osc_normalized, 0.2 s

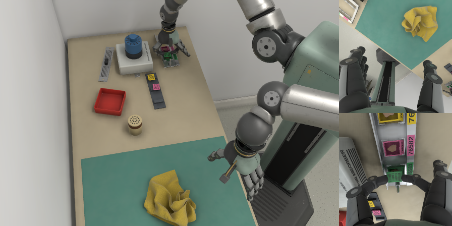R 68 -686 30, -1 1 -100, -81 59 1, 26, tips 0 -25 129, 23 87 141, 0 20 130, -23 94 137. L 479 -80 275, 0 0 -100, 0 -100 0, 126, tips 0 76 145, 23 -74 147, 0 -74 147, -23 -74 147. Base. Camera 909 22 1101, -45 -36 -81, -67 74 4

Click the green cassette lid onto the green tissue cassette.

[-0.008, 0.002, -0.013, 0.001, 0.001, 0.014, 0.82, 0.000, 0.000, 0.000, 0.000, 0.000, 0.000, 0.000, 0.000, 0.000, 0.000, 0.000, 0.000, 0.000, 0.000, 0.000, 0.000, 0.000, 0.000, -1.00, 0.000, 0.000, 0.000, 0.000, 0.000, 0.000, 0.000, 0.000, 0.000, 0.000, 0.000, 0.000, 0.000, 0.000, 0.000]
